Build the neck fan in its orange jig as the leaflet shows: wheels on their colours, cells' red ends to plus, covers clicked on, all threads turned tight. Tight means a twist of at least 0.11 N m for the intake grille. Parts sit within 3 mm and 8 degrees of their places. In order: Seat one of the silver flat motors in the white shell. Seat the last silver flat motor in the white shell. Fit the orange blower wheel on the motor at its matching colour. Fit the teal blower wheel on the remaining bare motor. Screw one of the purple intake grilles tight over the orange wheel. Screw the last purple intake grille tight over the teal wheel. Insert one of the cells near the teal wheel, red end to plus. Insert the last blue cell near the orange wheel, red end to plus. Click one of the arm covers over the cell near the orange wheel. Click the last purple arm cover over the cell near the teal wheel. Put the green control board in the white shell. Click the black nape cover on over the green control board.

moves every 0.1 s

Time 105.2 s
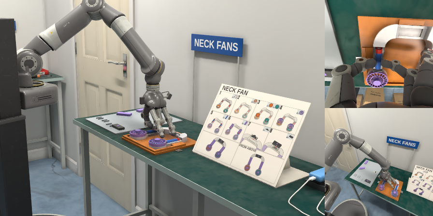C514 R489635698500600500557500418008t500482658i530620662m500514660r470620661e423503737

Rt500504500m500495500
R500500500t500503500m500496500
R500502500t500503500m500496500
R500504500t500504500m500496500
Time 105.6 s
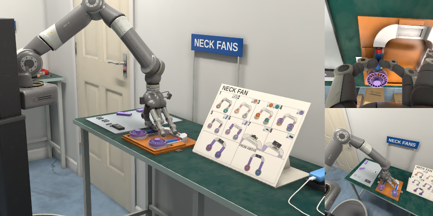C514 R489635698500600500557500418000t500486658i530624657m500509660r470625657e423503737

R500505500t500504500
R500505499t500500499m500499500
R500507499t500503498i500499501m500494497r500499501
R500508499t500506496i500495504m500489494r500495504
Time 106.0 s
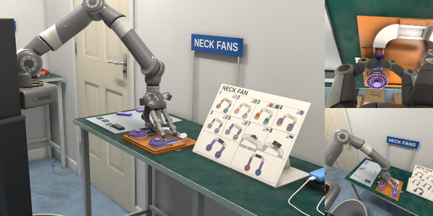C514 R489636698500600500557500418000t500487658i530624657m500508660r470625657e423504737

R500508500t500509495i500491508m500486492r500491508
R500507500t500508496m500488493
R500508499i500492506r500492506
Ri500492506r500492506
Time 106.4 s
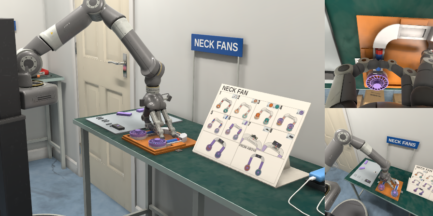C514 R489637698500600500557500418000t500488655i530616665m500506657r470616665e424505737

Ri500492506r500492506
Ri500492505r500492505
Ri500496503r500496503
hold
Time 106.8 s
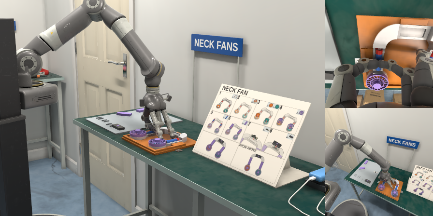C514 R489637698500600500557500418000t500488655i530606671m500506657r470606671e424505737

R500503499t500506499i500503498m500491496r500503498
R500497499t500501500i500507495m500499499r500507495
R500487500t500493502i500510492m500510502r500510492
R500475501t500482502i500511492m500521502r500511492
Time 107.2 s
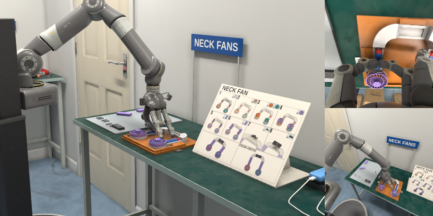C514 R489635698500600500557500418000t500487656i530610669m500508658r470610669e423503737

R499470505i500509493m500520502
R498473513t500487501r500507495
R496482527500499500500i500505496r500505496
R494491541500498500500i500505496r500505496
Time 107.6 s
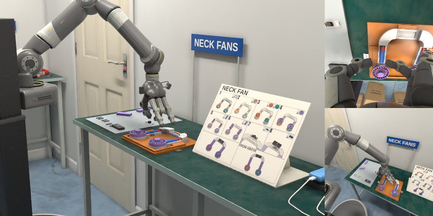C514 R488624704501600500558500418033t500471658i530617664m500527660r470618663e415497740

R493497552500498501500i500505496r500505496
R492500558500498501500i500505495r500505496
R491501561500498500500i500505496r500504496
R491500561500498500500
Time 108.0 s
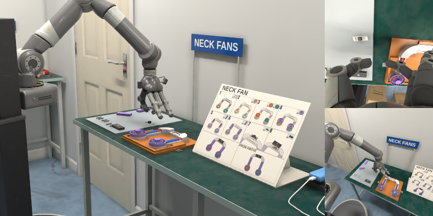C514 R484623729501600500560500420035t500470658i530620661m500528660r470623659e408495751

R491500561500498500500r500503497e484503529
R492501561500498500500i500504496r500505496
R492501561500498500500r500503497
R492500560501498501500r500503497
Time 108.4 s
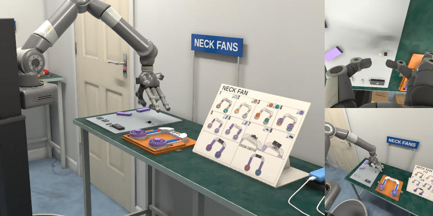C514 R481623757501600499563499422035t500470658i530622659m500528660r470624658e400496763

R491500561501498501500i500504496r500501499
R491500561500498500500i500503497
R491500560500498500500
R492502558501497500500
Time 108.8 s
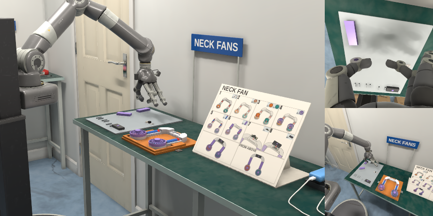C514 R476623784500600499565499424035t500470658i530621660m500528660r470625657e394501773

R493505552
R494509544500499500500i500503497
R495512535500499500500
R496514525501499500500
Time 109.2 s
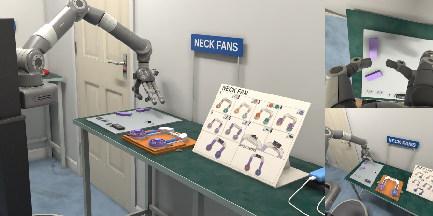C514 R474626802500600499567499425035t500470658i530620661m500528660r470625657e392507781

R498512515i500503497
R499509507501499499500
R500506502i500503497
Ri500506494
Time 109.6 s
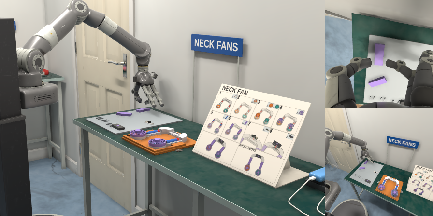C514 R473631808500600500567500426035t500470658i530618663m500528660r470625657e393510783

hold
hold
R500505499
R500511498
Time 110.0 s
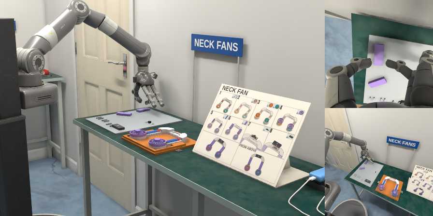C514 R473632808500600500567500426035t500470658i530619662m500528660r470625657e393511783

R500514499
R501515499
R500512499
R500508500
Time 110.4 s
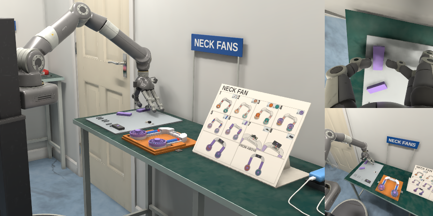C514 R473638808500600500567500426035t500470658i530619662m500528660r470625657e395514784

R500505500
R500503500
hold
R500500499
Rt500505500m500495500
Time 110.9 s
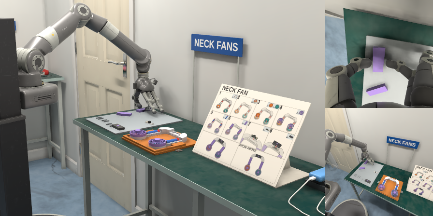C514 R473640808500600500567500426035t500470658i530619662m500528660r470625657e395514785

hold
R500500500t500505500m500495500
Rt500503500m500495500
Rt500503500m500495500
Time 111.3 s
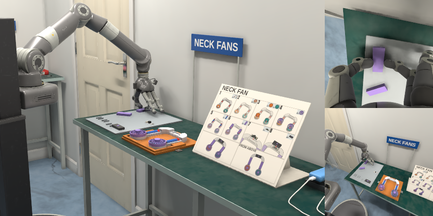C514 R473640808500600500567500426025t500474658i530619662m500522660r470625657e395514785

Rm500495500
Rt500499499m500499499
Rt500502498i500504496m500495497r500497503
Ri500502498r500494505
Rt500504498i500501499m500494498r500494505
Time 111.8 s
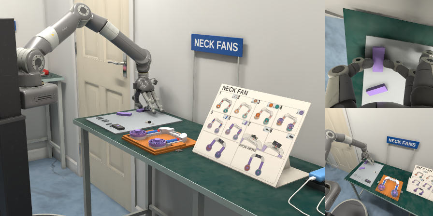C514 R473640808500600500567500426022t500474658i530618663m500520660r470623659e395514785

Ri500501500r500495504
Rt500505498i500501500m500493497r500493505
Ri500499500m500492497r500492506
R500497500t500506497i500497502m500491496r500492506
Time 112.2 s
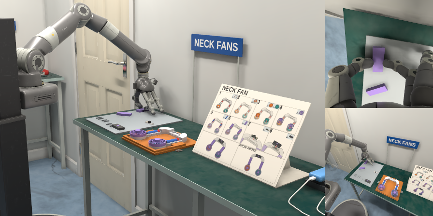C514 R473640808500600500567500426022t500474658i530618663m500520660r470615665e395514785

R500490500m500490496r500492505
R500481500t500507497i500500499
R500472500t500508496i500502499m500489495r500495503
R501470495500501501500i500502499m500488494r500494503
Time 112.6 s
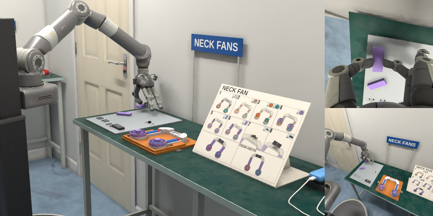C514 R473632808501600500567500426022t500475658i530609669m500520660r470607670e393510783

R502473487t500509496i500502499m500487494r500493504
R504481474500501500500
R506490460500501500500t500510495i500498501m500486493r500494503
R507497449500502500500
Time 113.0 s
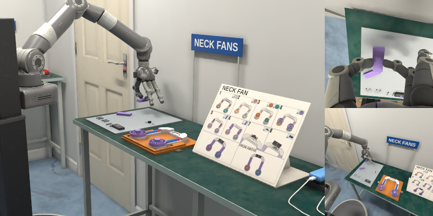C514 R474623799500600500566500425022t500475658i530611669m500520660r470600674e393503777

R508500443i500497502m500485493r500496502
R508500440499502500500i500495503r500497501e510491481
R508500439499502501500e512493481
R509500439500502501500e514493479
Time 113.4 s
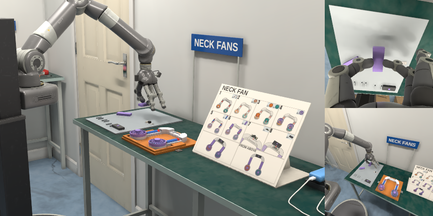C514 R478623770500600500564500423022t500475658i530605672m500520661r470595676e397498768

R509499439500502500500i500497502
R508500439499502500500
R508500439499502500500
R509500439500502500500
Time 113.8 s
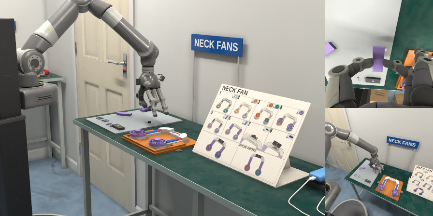C514 R482623746500600500562500422022t500475658i530603673m500520661r470595676e404495757

R509499439500502500500i500501499
R508500440499502500500
R508501442499502500500
R508502448499502500500i500498501
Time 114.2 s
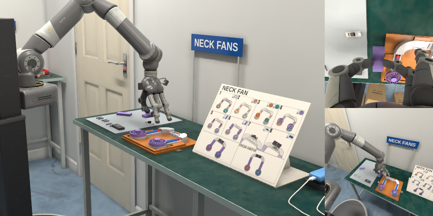C514 R485623719500600500560500420022t500475658i530603673m500520661r470595676e412496745

R506505456500502500500
R504507466
R503508475499501499500i500497501
R502507485
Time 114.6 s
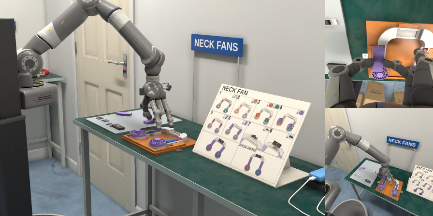C514 R488626700500600500558500418022t500475658i530601674m500520661r470595676e418499738

R501505494
R500503498500500500500i500496501m500485492
R500501499
hold
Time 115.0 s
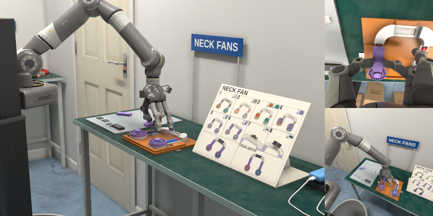C514 R488628698500600500558500418022t500475658i530596675m500520661r470595676e419500737

hold
R500504500502500497500
R500508500503500495500
R500510499504500495500
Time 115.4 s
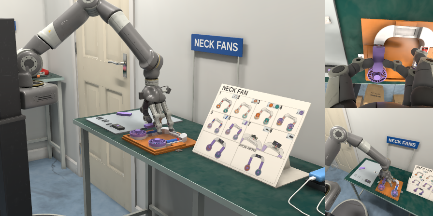C514 R489629698503600502557500418022t500475658i530595676m500520661r470595676e419499735

R500509500504501495500
R499507500
R499505500
R499503500
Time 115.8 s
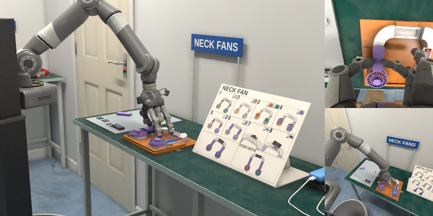C514 R489633698508600506557500418022t500475658i530595676m500520661r470595676e420499732

R499501499
R499501499499500501500
R499501500499500502500
R500502501498500503500
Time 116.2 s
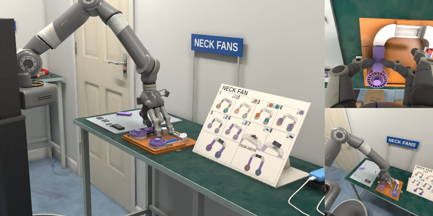C514 R488634698507600505557500418022t500475658i530595676m500520661r470595676e420499733

R501503500497500504500
R501504500497500504500
R501503500498499503500
R500503501
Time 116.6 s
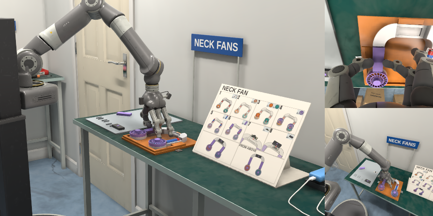C514 R488635698501600501557500418022t500475658i530595676m500520661r470595676e422503736

R500503501
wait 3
Rt500507497i500499501m500489495
Rt500502499i500499500m500496498
Rt500499500i500500499m500501500
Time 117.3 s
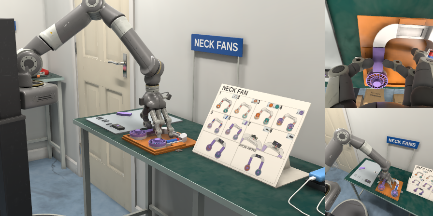C514 R489636698501600501557500418022t500475659i530595676m500520661r470595676e423503736

Rt500498500i500501500m500502500
Rt500496500i500501500m500504500
Rt500498500i500504499m500505500r500504498
Rt500499500i500515492m500503500r500516491
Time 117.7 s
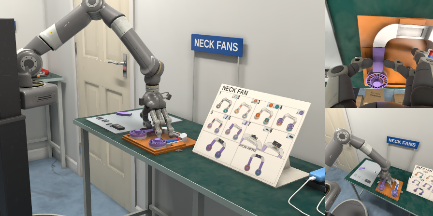C514 R488636698501600501557500418027t500472658i530596675m500523661r470595676e423503736

Rt500501500i500517491r500520489
Ri500516490r500517490
R500499500i500515489r500512491
R500497500t500501500i500512491r500511492
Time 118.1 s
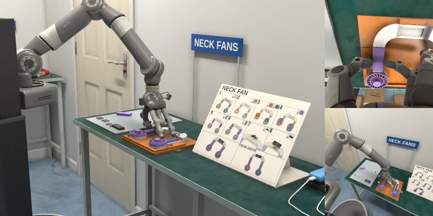C514 R488636698501600501557500418028t500473658i530613666m500524661r470614665e423503736

R501496500i500509493m500500499
R501496500499501501500t500505499i500505496m500495499r500506495
R501497500m500494500
R501499500500500500500t500505500m500495500
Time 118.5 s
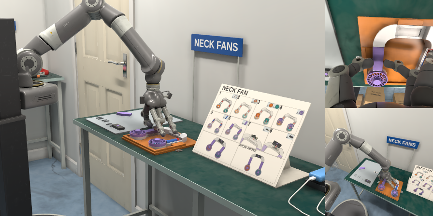C514 R489634698500600500557500418022t500476658i530625657m500521660r470622659e422503737

Rm500495500
Rt500503500m500495500
R500502500t500503500m500495500
R500504500t500504500m500495500
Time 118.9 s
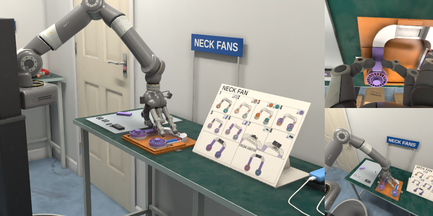C514 R489634698500600500557500418014t500479658i530625657m500516660r470621660e423503736

R500505500t500504500m500495500
R500506500t500504500m500495500
R499508500t500504500m500495500
R499511500t500504500m500496500
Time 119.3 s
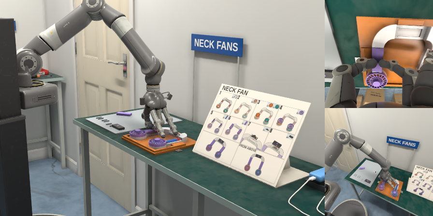C514 R489636698501600500557500418003t500483657i530625657m500510659r470621660e423504736

R499512500
R500513500t500503501
R500513501
R499514501
Rt500503502m500499502
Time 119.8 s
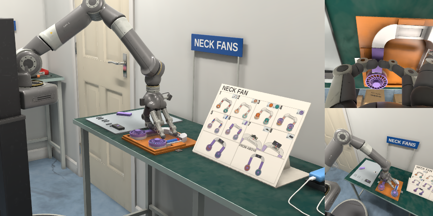C514 R489636698501600501557500418000t500486656i530625657m500508658r470621660e424504736

Rt500498502m500502502
Rt500501501i500498501m500497500r500502498
Rt500503499i500494505m500493497r500498501
R500512500t500505499i500493506m500491496r500498502
R500505500t500502501i500497503m500496499r500502499
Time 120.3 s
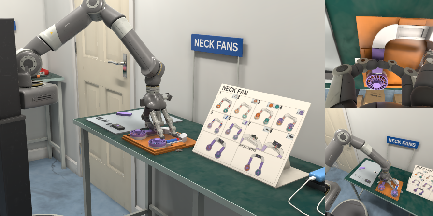C514 R489637698501600501557500418000t500486653i530620661m500505655r470616664e424504736

R500496500t500498503i500502498m500505503r500505496
R500484500t500486505i500505495m500519504r500505495
R499472502500499500500t500484503i500505496m500522503r500506495
R496470507500495500500i500503497
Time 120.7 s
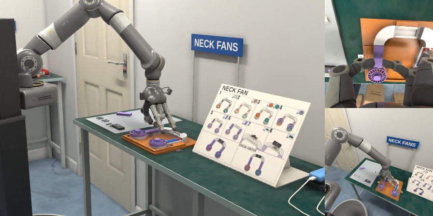C514 R489630698501600500557500418018t500478658i530619662m500519659r470620661e420501736

R493476514499489500500i500503497
R488486526499481500500t500496500i500505496
R484494536500475501500i500505496
R480499544500469501500
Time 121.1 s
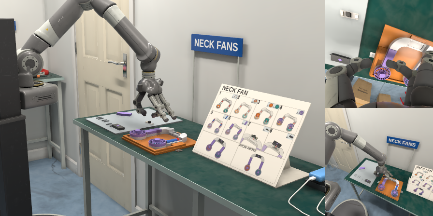C514 R483623711501600500581500441035t500470658i530622660m500528660r470624658e412493738

R479500548500465501500i500504496
R477500550500465500500
R477500550500465500500
R477500549500465501500
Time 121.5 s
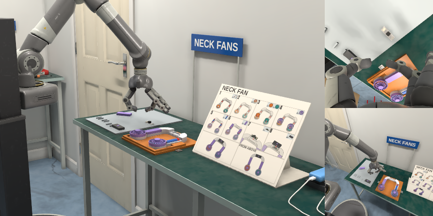C514 R473623734501600500600499493035t500469658i530624657m500528660r470624658e402486741

R477501550500464501500
R478501550500464500500
R477500550500465500500e486495510
R477500549500465501500
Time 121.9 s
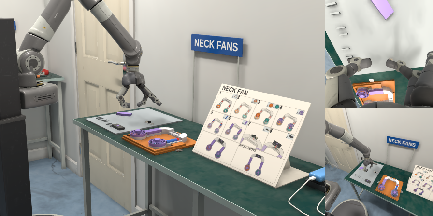C514 R462623756501600500588500547035t500469658i530625657m500528660r470624658e395483745

R478500549500465501500
R479501547501467500500
R480503544501469500500
R482507538500473501500
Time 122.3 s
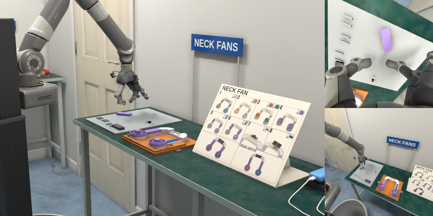C514 R453624776501600500554500584035t500469658i530625657m500528660r470624658e391482748

R486511531500478501500
R490513523501484500500
R493513515501489500500
R496511508500494500500
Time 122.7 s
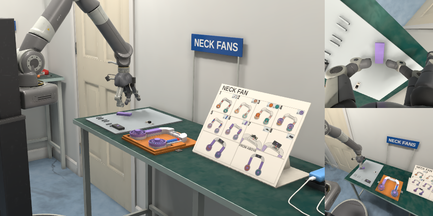C514 R449630785500600500533500594035t500469658i530625657m500528660r470624658e393485753

R499508503
hold
hold
hold
hold
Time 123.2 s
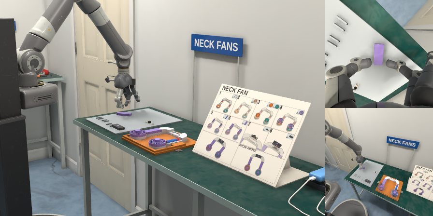C514 R449631786500600500533500594035t500469658i530625657m500528660r470624658e394486754

R500505500
R500511500
R501515500
R501515500501499500500
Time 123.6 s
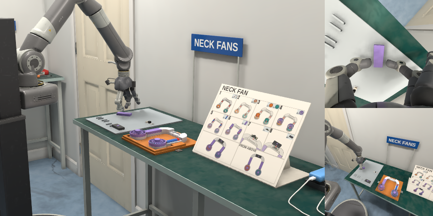C514 R449635786500600500533500594035t500469658i530625657m500528660r470624658e396489755

R500512500
R499509500
R499506500
R500503500
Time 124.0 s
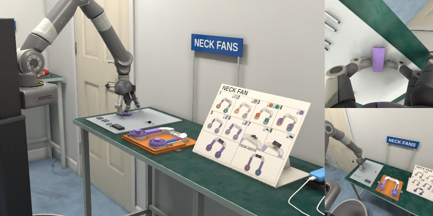C514 R449640786500600500532500595035t500469658i530625657m500528660r470624658e399491756

hold
hold
R500500500t500505500m500496500
Rm500495500
Rt500505500m500495500
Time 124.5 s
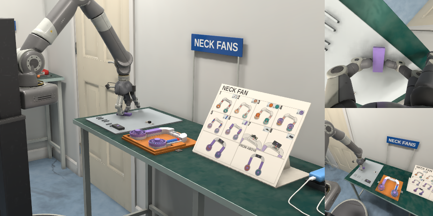C514 R449640786500600501532499595030t500472658i530625657m500526660r470624658e399491756

Rt500503500m500495500
Rt500503500m500495500
Rm500495500
Rt500498500m500499500
Rt500501498i500498502m500495497r500499500
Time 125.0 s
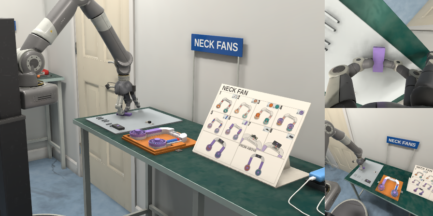C514 R449640786500600501532499595023t500475658i530625657m500521661r470624658e399491756

Ri500495505r500498502
Rt500503499i500493506m500495498r500497503
Rt500504499i500493506r500498501
Ri500496503m500494498r500497502
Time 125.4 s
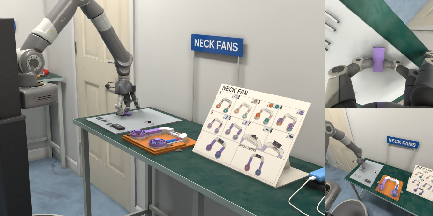C514 R449640786500600501532499595022t500474658i530620661m500520659r470620661e399491756

Rt500505498i500495504m500493497r500496503
R500499500t500506498i500495504m500492497r500492506
R500493500i500494504m500491496
R500485500t500507497m500490496r500493505
